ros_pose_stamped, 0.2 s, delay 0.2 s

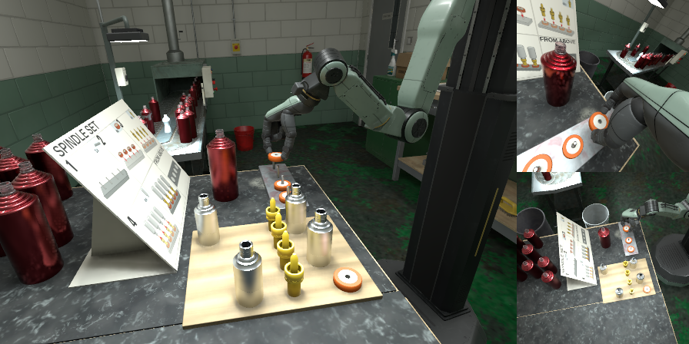R 584 -24 106, 18 11 -98, 43 -90 -2, 24, tips 19 26 149, 20 84 150, 8 54 76, -14 52 67. Base. Camera 849 704 391, -25 -88 -41, -96 29 -4
pose: {position: {x: 0.5839, y: -0.0243, z: 0.1060}, orientation: {x: -0.970, y: -0.219, z: -0.099, w: 0.033}}
gripper: {position: 0.0240}
thumb: {thumb_x: 0.0193, thumb_y: 0.0259, thumb_z: 0.1488}
index: {index_x: 0.0197, index_y: 0.0841, index_z: 0.1500}
middle: {middle_x: 0.0084, middle_y: 0.0539, middle_z: 0.0761}
ring: {ring_x: -0.0136, ring_y: 0.0522, ring_z: 0.0669}
base: {forward: 0.0000, left: 0.0000, turn_left: 0.000}

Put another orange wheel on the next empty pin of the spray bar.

pose: {position: {x: 0.5767, y: -0.0357, z: 0.0877}, orientation: {x: -0.972, y: -0.215, z: -0.087, w: 0.028}}
gripper: {position: 0.0091}
thumb: {thumb_x: 0.0224, thumb_y: 0.0516, thumb_z: 0.1426}
index: {index_x: 0.0230, index_y: 0.0608, index_z: 0.1439}
middle: {middle_x: 0.0084, middle_y: 0.0539, middle_z: 0.0760}
ring: {ring_x: -0.0136, ring_y: 0.0523, ring_z: 0.0668}
base: {forward: -0.0002, left: 0.0000, turn_left: 0.000}
